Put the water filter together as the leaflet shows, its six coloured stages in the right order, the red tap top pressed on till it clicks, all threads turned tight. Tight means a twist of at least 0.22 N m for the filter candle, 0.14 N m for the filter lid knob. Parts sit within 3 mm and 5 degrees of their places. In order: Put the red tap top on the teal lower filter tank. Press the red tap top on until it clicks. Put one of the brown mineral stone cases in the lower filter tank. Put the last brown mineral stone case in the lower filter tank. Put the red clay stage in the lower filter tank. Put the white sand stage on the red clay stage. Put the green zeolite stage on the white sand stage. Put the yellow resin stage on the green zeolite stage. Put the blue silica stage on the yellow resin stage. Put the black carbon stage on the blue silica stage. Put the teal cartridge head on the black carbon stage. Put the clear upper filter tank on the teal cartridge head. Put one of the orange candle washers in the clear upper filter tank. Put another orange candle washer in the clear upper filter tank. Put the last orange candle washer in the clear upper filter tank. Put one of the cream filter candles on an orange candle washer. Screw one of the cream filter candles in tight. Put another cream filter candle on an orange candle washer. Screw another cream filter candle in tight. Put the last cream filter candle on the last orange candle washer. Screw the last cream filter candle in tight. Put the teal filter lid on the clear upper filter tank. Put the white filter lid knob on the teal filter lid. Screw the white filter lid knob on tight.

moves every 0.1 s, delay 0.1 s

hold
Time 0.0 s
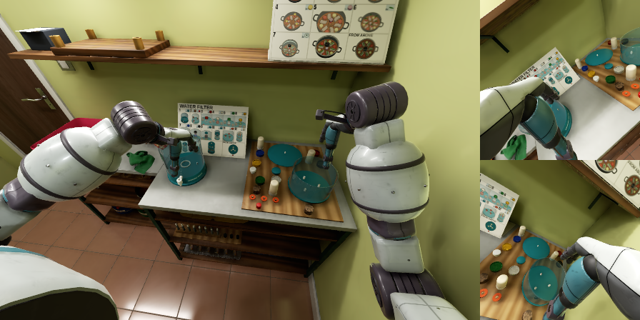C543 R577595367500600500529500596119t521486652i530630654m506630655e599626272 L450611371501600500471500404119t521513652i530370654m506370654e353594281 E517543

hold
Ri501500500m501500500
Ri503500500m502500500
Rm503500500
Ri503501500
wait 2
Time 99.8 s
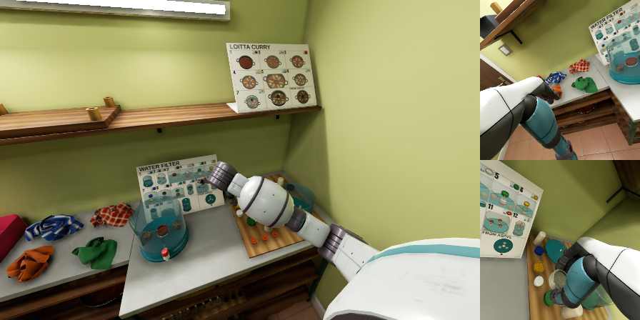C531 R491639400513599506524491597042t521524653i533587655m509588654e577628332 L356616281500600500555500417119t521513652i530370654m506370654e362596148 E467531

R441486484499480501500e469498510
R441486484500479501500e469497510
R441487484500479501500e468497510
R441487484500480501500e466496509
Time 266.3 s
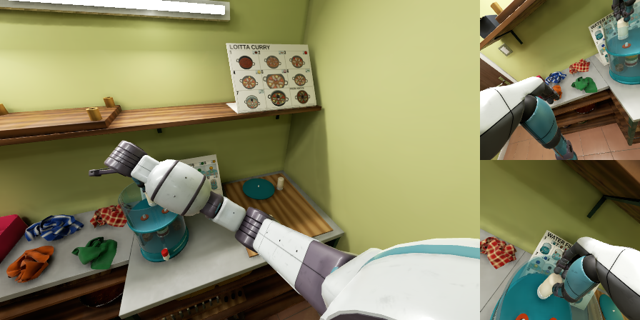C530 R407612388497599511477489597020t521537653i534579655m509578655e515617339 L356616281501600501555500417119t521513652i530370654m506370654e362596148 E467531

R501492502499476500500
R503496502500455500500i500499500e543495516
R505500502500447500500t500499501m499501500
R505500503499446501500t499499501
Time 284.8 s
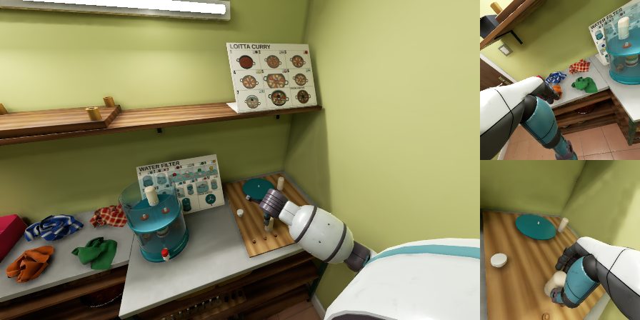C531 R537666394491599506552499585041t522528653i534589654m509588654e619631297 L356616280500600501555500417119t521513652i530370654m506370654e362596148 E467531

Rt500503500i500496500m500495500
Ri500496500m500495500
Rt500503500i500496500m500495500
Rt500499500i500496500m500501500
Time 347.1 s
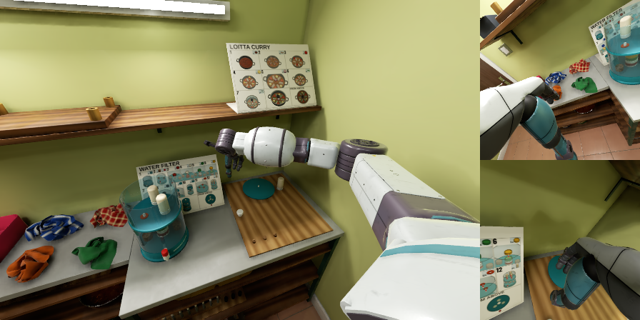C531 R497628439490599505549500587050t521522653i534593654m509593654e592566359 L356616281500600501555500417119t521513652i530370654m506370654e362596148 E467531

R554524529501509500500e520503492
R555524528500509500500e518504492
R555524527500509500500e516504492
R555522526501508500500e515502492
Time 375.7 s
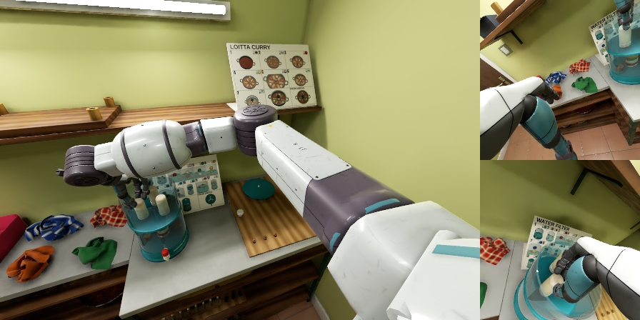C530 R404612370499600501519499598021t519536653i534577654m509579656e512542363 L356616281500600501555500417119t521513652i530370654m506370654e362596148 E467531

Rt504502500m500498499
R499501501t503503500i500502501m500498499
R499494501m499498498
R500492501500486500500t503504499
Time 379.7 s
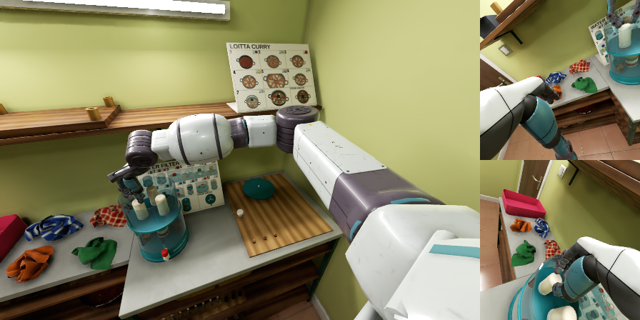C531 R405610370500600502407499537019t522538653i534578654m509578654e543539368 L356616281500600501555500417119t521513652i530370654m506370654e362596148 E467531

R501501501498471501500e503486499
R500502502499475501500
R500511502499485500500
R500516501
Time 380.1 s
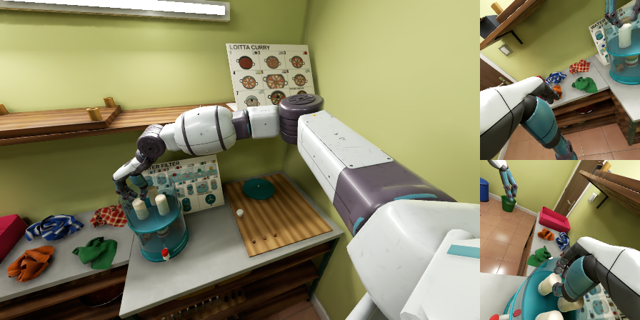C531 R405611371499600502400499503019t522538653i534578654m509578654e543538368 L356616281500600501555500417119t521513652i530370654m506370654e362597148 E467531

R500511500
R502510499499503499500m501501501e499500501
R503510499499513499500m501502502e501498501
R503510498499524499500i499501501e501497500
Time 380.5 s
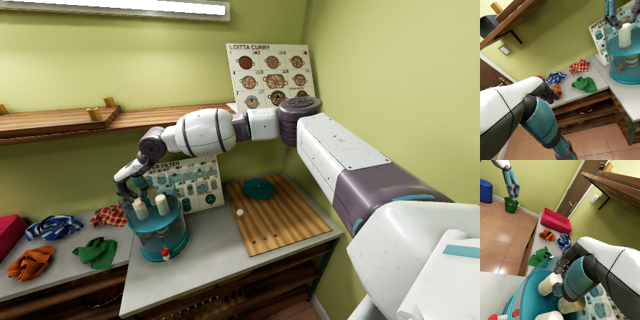C530 R404612371498600502401498511019t522538653i534577654m509577653e544538369 L356616281501600500555500417119t521513652i530370654m506370654e362597148 E467531

R504509498499529499500e497495499
R504510498499530498500
R503510498499534498500m500501502
R501510497499537498500m500501503
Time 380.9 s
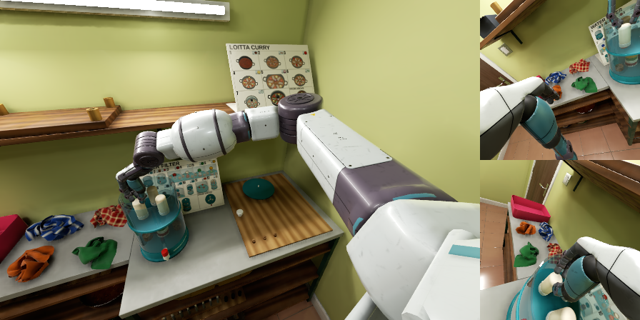C530 R405612371498600502415497553020t522538653i533579655m509579654e541536369 L355616281501600500555500417119t521513652i530370654m506370654e362597149 E467531

R500510497499540498500i500499500e470500498
R499510497499547498500i500499500e458499495
R499510498499553498500i500499500e448503492
R497508500499557499500m500499501e442506488
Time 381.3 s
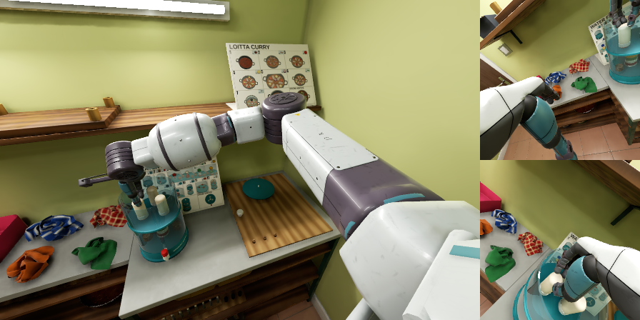C530 R404612370498600501468499595021t522538653i534578655m509580656e526536366 L356616281500600500555500417119t521513652i530370654m506370654e362596148 E467531

R498507501499554498500i500499500m500498500e443509485
R499507501500534498500e462507489
R499507501501513498500m500499499
Ri500501500
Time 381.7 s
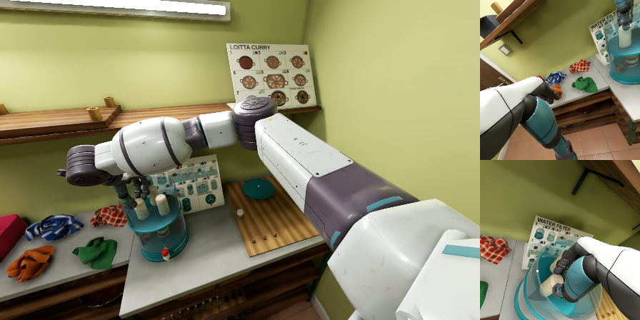C530 R404613370498600501519499598021t520536654i534577654m509579656e511538362 L356616281501600500555500417119t521513652i530370654m506370654e362596148 E467531

Rm500499498
R500505501t502503499
R500498501t502503499i500502500
R500492501500497499500
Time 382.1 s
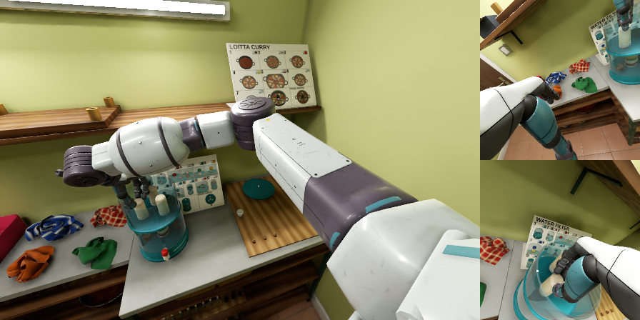C530 R404612370499600501519499598021t521537653i534578654m509579655e511537362 L356616281500600501555500417119t521513652i530370654m506370654e362596148 E467531

R500492501500476500500t502503500m500498499
R501495501500455501500t501501500e546491512
R504499500500446501500t500499500i500499500e555494512
R504500501500445501500t499499500m500501500e554499510
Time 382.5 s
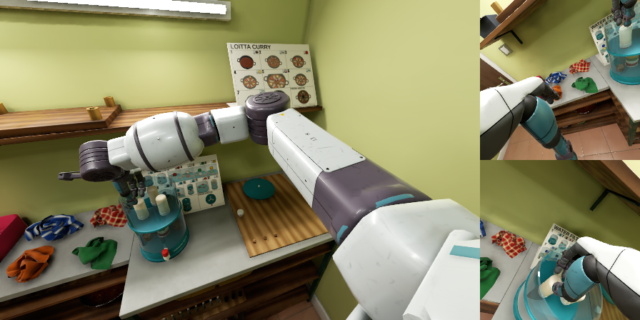C530 R404610370500600501465499594018t522539653i534579654m509577654e526534366 L356616281501600501555500417119t521513652i530370654m506370654e362596148 E467531

R502501501499450501500e546503507
R500502501499457501500e534500504
R499500501499461501500e525495502
R500500501499466501500
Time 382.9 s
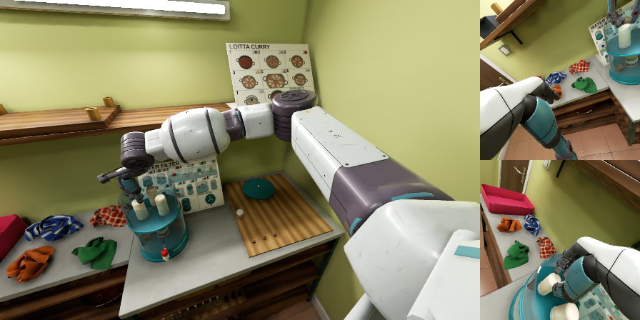C531 R405610370501600502414500550019t522538653i534578654m509578654e540533367 L356616281500600501555500417119t521513652i530370654m506370654e362596148 E467531

R501501501499470501500
R501501502499471501500e508508501
R500501502499472501500
R499508501499482501500
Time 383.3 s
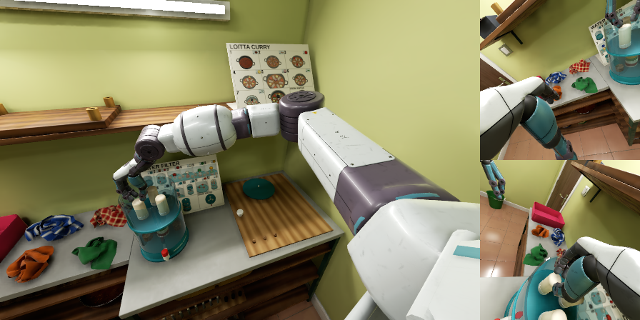C531 R405610371500600502400499508019t522538653i534578654m509578654e543536368 L356616281500600501555500417119t521513652i530370654m506370654e362596148 E467531

R499516501
R500512500499499500500
R502510499499502499500m500500501
R503509499499511499500i500500501
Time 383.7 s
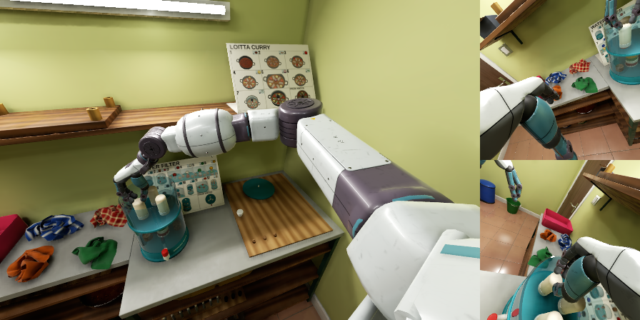C530 R404612371498600502400498503019t522538653i534578654m509578653e543539369 L356616281501600501555500417119t521513652i530370654m506370654e362597148 E467531

R503509498499522499500e502507501
R503509498499528498500m501500502e503523501
R504510499499530498500e499532501
R503510499499534498500e492524500
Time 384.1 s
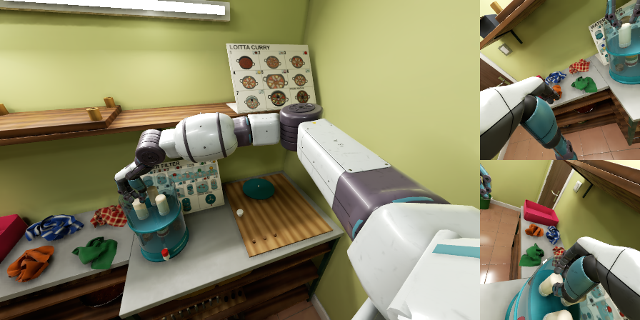C530 R405612371498600502408497539020t522538653i534578655m509580654e544545369 L356616281501600501555500417119t521513652i530370654m506370654e362597148 E467531

R502510498499538498500m500498502e482512499
R501510497499541498500m500498502e472505498
R500510497499547498500e461504496
R498510497499553498500i499499499e449505493
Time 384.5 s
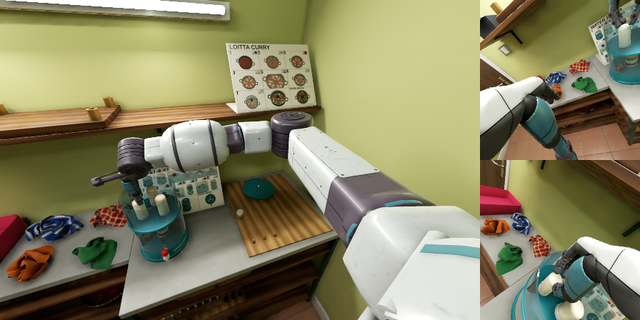C530 R405612370498600501448498585019t521538653i534578655m509578654e534548368 L356616281500600500555500417119t521513652i530370654m506370654e362597148 E467531

R497510498499556499500e441508488
R496508500499555499500e442511485
R497499500499537498500e460505489
R498492500500512498500m499499500
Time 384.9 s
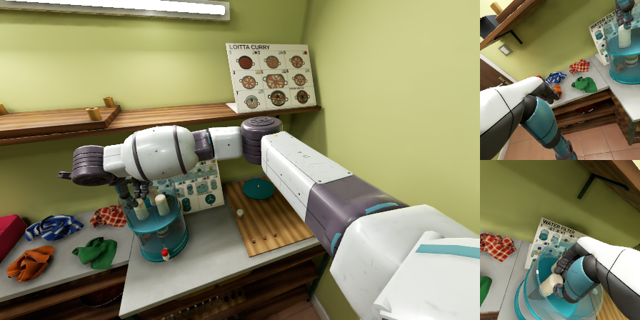C530 R404612370498600500517500599020t519537653i533578654m510579656e514551363 L356616281500600500555500417119t521513652i530370654m506370654e362596148 E467531

R500491501501482499500t503501500m499498499
R501494501501458500500m499498498
R504499500500448500500t500500501i501500500
R504500500500446501500t499500500m500501499
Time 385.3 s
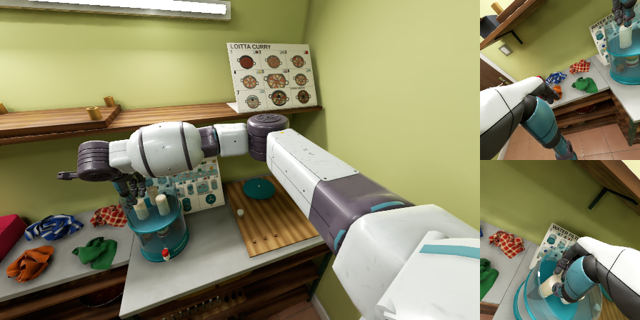C530 R404610370501600501468499595019t522538653i533578654m508577655e526549366 L356616281500600501555500417119t521513652i530370654m506370654e362596148 E467531

R502500502500449501500m501501500
R500501502499454501500e538501504
R499501501499458501500
R500501501499463501500e519486501
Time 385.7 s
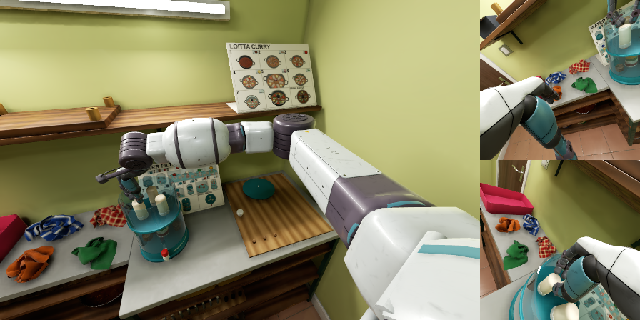C531 R405610370501600502414500551019t521538653i534578654m509578655e542549368 L356616281500600501555500417119t521513652i530370654m506370654e362596148 E467531

R501501502498467501500e510473500
R501498502499470502500e505480500
R500502502499473501500
R500511502499484500500
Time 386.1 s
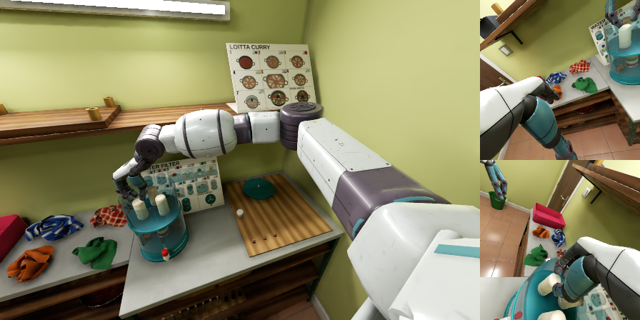C530 R405610370500600502400499507019t521538653i534578654m509578655e544543369 L356616281501600501555500417119t521513652i530370654m506370654e362596148 E467531

R500515502
R501512500
R502510499499503499500
R503510499499513499500m500501501e500487500
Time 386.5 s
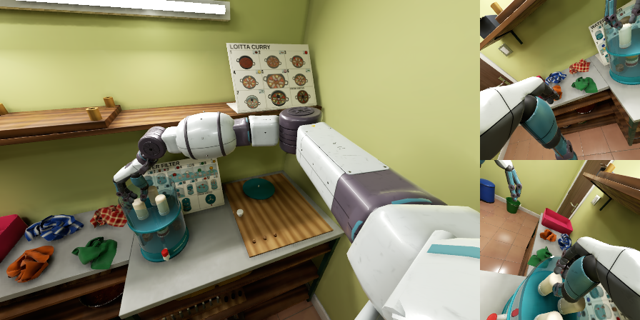C530 R404612371498600502400498504019t521538653i534578654m509577653e544545369 L356616281501600501555500417119t521513652i530370654m506370654e362596148 E467531

R504510498499524499500e499480499
R504509498499529499500i499501501m500501502e497487499
R504509498498530498500e493496500
R503510498498534498500e486499500
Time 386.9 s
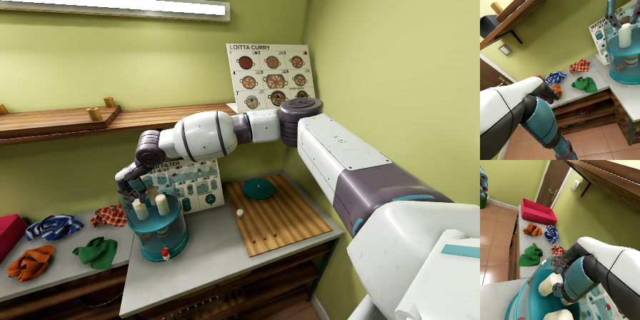C530 R405612371498600501409497541021t521538653i533579655m509580654e543538369 L356616281501600500555500417119t521513652i530370654m506370654e362597149 E467531

R502510498499538498500e479501499
R501510498499541498500i500499500m500498502e471502497
R499510497499547498500e459502495
R498510497499553498500i500498499e448503492
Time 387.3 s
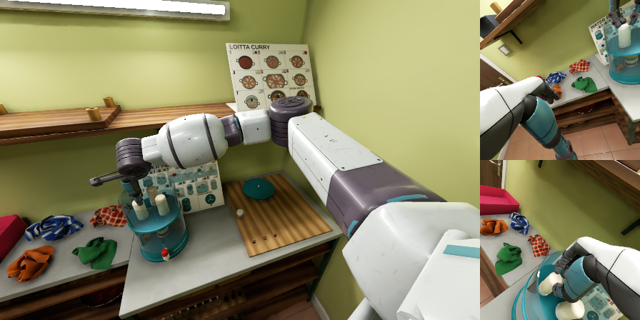C530 R404612370498600501450498587019t521538653i533579655m509578654e531538367 L355616281500600500555500417119t521513652i530370654m506370654e362597148 E467531

R497510499499556498500e441507488
R497509500499554498500e443511486
R497506500500534498500t501500500m500500501e463509489
R499506500501512498500e484505495
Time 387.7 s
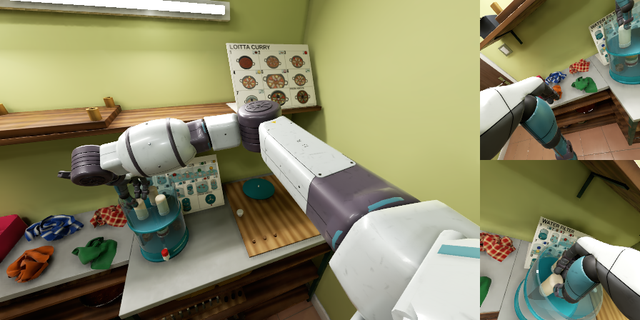C530 R404613370499600500517500598020t518537653i533577654m509579656e513540363 L356616281501600500555500417119t521513652i530370654m506370654e362596148 E467531

Rt504501501i500501501m500499500e494502498
R500506501500501500500t505501501m500499499
hold
Rt504502500
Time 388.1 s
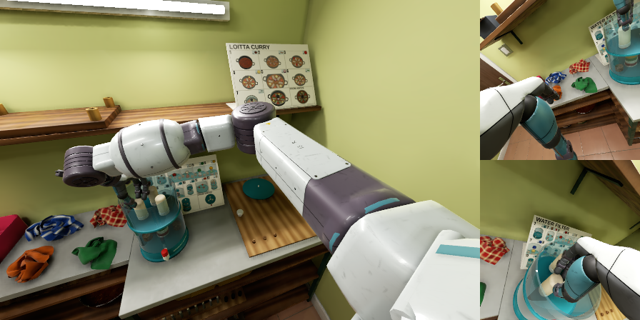C530 R404613370499600501519499598020t520537654i533577655m509578656e511541362 L356616281500600501555500417119t521513652i530370654m506370654e362596148 E467531

Rt504502500m500499499
R499502501
R499495501t505502500m500499499
R499492501500488500500t504502499i501501500m501499498
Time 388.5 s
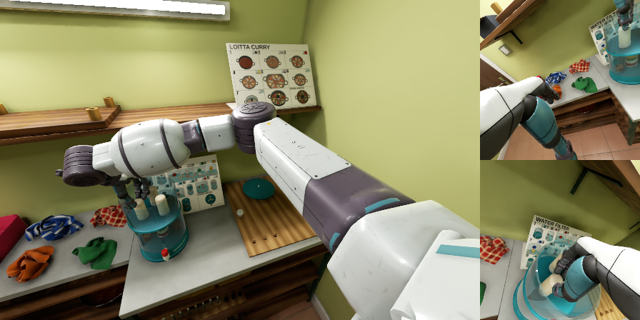C531 R404612369499600501519500598020t523537654i533578655m509578655e511540362 L356616280500600501555500417119t521513652i530370654m506370654e362596148 E467531

R500493501500464500500e535488509
R503498501500449500500t498500500m500501500e551490512
R504499501500445501500t497499500
R503501501500447501500i499499500e551502509
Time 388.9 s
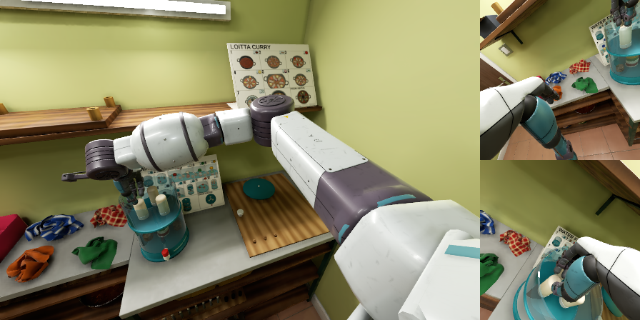C530 R404610370501600501455499589019t523539653i534579655m509578654e529537367 L356616281500600501555500417119t521513652i530370654m506370654e362596148 E467531

R501501501499454502500
R500501501499460502500e530495502
R500501501499463501500
R500499501499467501500
